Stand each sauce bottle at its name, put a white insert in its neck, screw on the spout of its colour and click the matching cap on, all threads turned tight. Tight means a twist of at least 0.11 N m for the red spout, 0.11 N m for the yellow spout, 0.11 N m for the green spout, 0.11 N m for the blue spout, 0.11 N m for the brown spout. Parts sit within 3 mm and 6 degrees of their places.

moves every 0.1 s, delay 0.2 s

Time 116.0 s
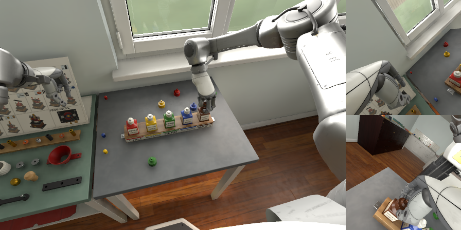C551 R534634372501600500511500401027t515530633i525573635m506572635r489547560e580544346 L410600350500600500502500400013t515470634i516429635m507453580r489456571e359509263 E487551

R501501500501561501500t498519495
R502502500500561501500t498519495
R502501500500561502500t498519495i499490498m500490497
R502501500501561502500t498520494
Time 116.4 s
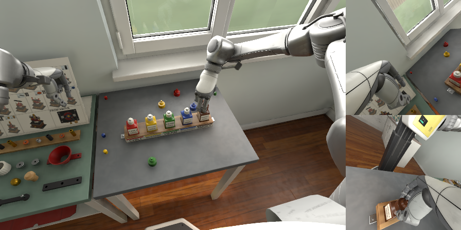C551 R534635372501600500433501426027t515529634i525573635m507571634r489547560e598545339 L410600350500600500502500400013t515470634i516429635m507453580r489456571e359509263 E487551

R501501499501561501500t498520494
R501502499501561501500t498520495e528480478
R501502499501560501500t498520495
R500502499500558501500t498520495
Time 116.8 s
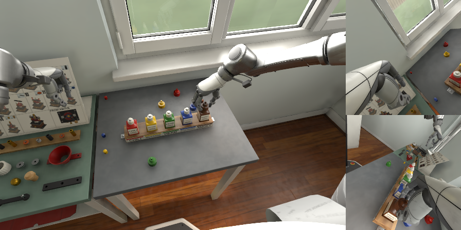C551 R534635372501600500400501501027t515529634i526572635m507571635r489547560e614539328 L410600350500600500502500400013t515470634i516429635m507453580r489456571e359509264 E487551

R499502498500555501500t498520494
R498500499501551501500t498521494m500491497e459454517
R500500500501548500500t498521494i498492498e467475514
R502501500501552499500t499521494e480499512
